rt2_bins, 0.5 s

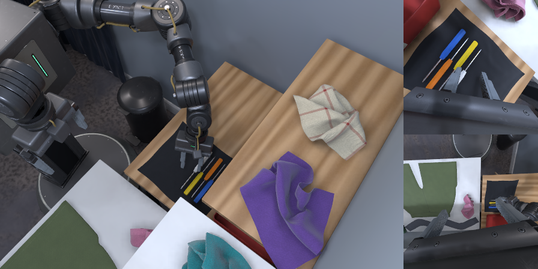R 438 -128 1208, 0 0 -100, 0 100 0, 110. L 620 73 850, 2 -39 -92, -97 -25 8, 43. Base. Camera 858 -269 1842, -23 41 -88, 90 44 -3

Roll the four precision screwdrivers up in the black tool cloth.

0 128 128 128 128 128 128 0 112 133 128 149 138 193 116 128 128 128
